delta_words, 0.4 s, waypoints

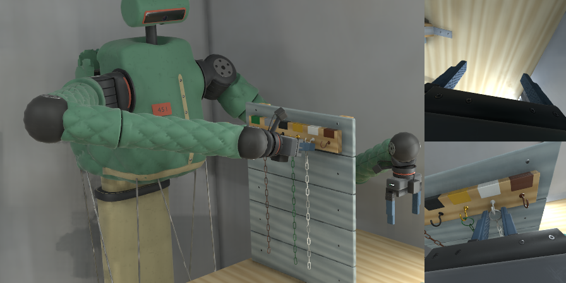R 232 470 1871, 75 23 61, 63 0 -78, 24. L 532 728 1997, 0 100 0, 78 0 63, 110. Camera 1708, -1 23 97, 100 5 0

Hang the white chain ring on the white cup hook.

R right 1 down 5 tipaway 8 tipright 11 close 5 L near 1
